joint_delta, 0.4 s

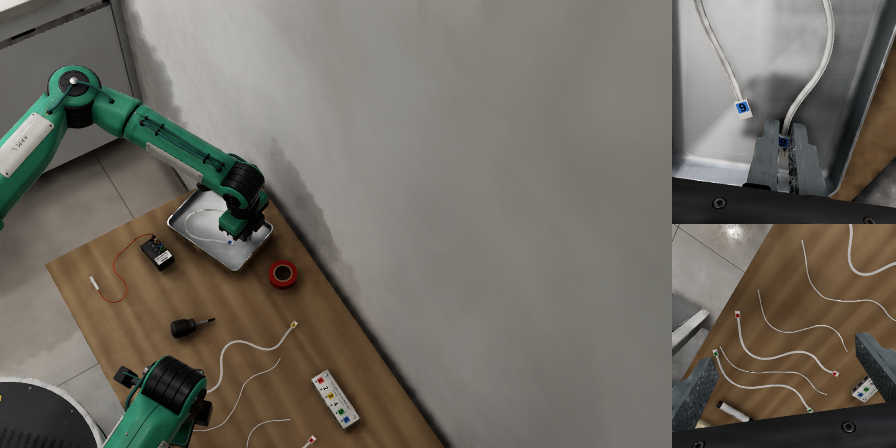R joints 113 7 -93 79 -68 94 -108, 574 71 1130, 0 0 -100, 0 100 0, 110. L joints 91 77 -100 93 90 -80 -8, 539 557 880, 0 0 -100, 41 91 0, 9. Torso joints 596. Camera 785 -227 2487, -3 47 -88, 98 20 7

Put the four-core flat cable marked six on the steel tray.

L500500501498501499498513
